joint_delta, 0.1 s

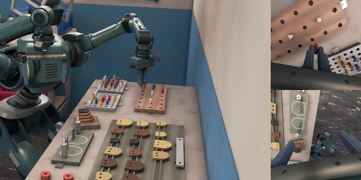R joints 151 60 -122 86 -63 114 -112, 397 -398 247, 0 0 -100, -71 -71 0, 110. L joints 123 33 -113 92 118 -86 34, 473 153 105, -1 0 -100, -33 -94 0, 10. Torso joints 256. Base. Camera 1211 -1290 640, -44 83 -33, 88 48 4

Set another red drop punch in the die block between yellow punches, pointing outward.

L503498507523501503432497 B500500500
